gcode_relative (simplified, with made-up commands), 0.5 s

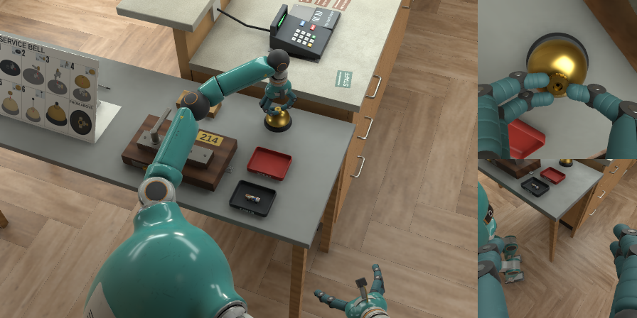R 344 -323 271, 28 78 -56, 96 -26 11, 126, tips 0 -75 146, 12 74 147, -12 74 147. L 640 385 60, 1 0 -100, 97 -24 1, 15, tips 0 18 129, 12 -17 131, -12 -11 130. Base. Camera -147 -720 1520, 30 54 -79, 84 -54 -5

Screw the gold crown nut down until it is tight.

T2 G91 G1 X-2.2 Y2.0 Z-0.6 A0.3 B-0.2 C-60.2 S0.1
